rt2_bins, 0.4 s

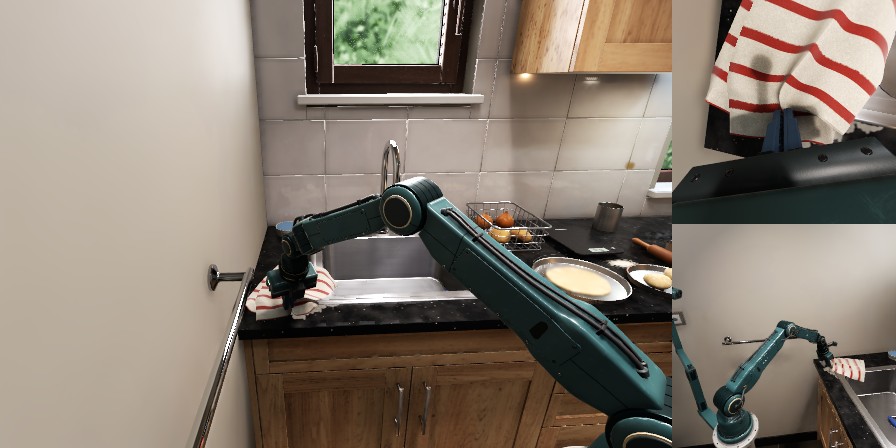R 676 -65 878, 35 -14 -93, -36 -93 0, 3. Camera 81 430 1404, 61 -70 -38, -75 -66 0

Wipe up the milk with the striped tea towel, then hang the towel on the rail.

0 115 109 127 128 128 128 255
